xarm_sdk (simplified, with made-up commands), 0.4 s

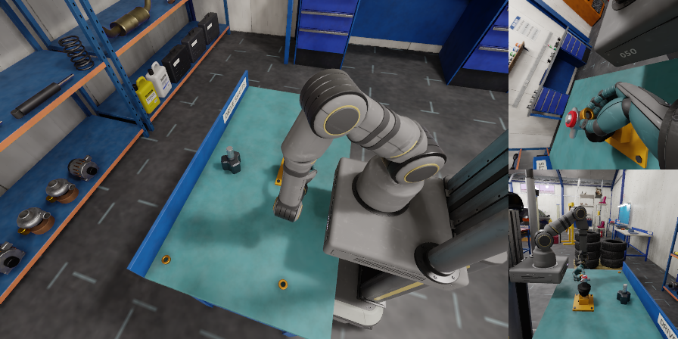R 291 -85 154, 47 -88 2, -76 -42 -50, 21, tips 14 23 104, 18 57 105, 3 56 105. Base. Camera 266 417 747, 21 -55 -81, -95 -31 -4
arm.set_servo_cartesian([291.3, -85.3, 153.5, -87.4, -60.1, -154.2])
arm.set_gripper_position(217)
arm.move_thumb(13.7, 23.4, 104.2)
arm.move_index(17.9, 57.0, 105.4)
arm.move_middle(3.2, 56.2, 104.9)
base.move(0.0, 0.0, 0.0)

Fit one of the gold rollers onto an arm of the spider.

arm.set_servo_cartesian([293.9, -90.8, 153.2, -87.4, -60.1, -154.1])
arm.set_gripper_position(61)
arm.move_thumb(13.7, 32.3, 102.2)
arm.move_index(17.4, 49.9, 103.6)
arm.move_middle(4.2, 54.2, 103.8)
base.move(0.1, 0.1, 0.0)
